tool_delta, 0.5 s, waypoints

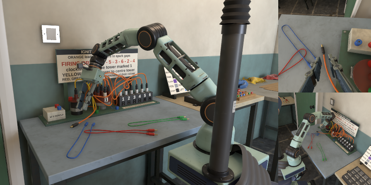R -262 298 977, -25 86 -44, -87 0 49, 24. Base. Camera 387, 0 23 97, 100 -2 0

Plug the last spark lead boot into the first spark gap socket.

R511496567498504501500
